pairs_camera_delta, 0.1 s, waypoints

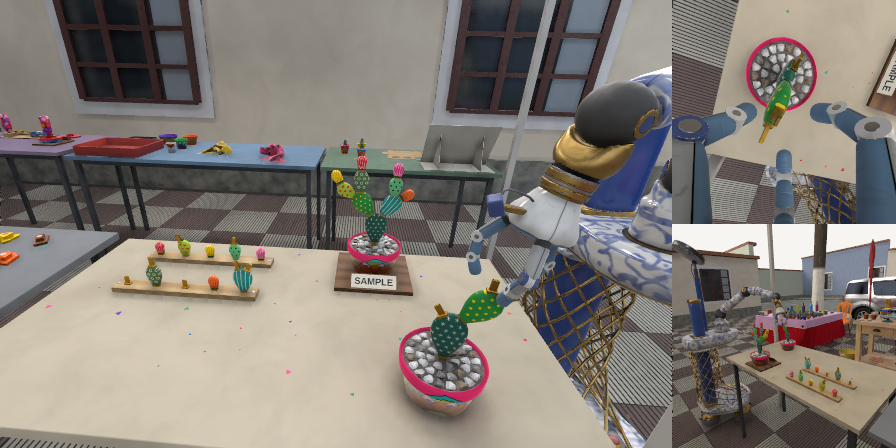R 245 86 495, -30 84 45, 26 -38 89, 60, tips 0 -39 146, 32 19 146, -33 19 146. Base. Camera 506, 2 -91 -41

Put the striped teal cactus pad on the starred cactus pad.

position x=+8 y=-17 z=-5 rotation rx=+0.3 ry=+0.0 rz=-0.9 thumb thumb_x=+0 thumb_y=+0 thumb_z=+0 index index_x=+0 index_y=+0 index_z=+0 middle middle_x=+0 middle_y=+0 middle_z=+0 | base forward=+0 left=+0 turn_left=+0.0
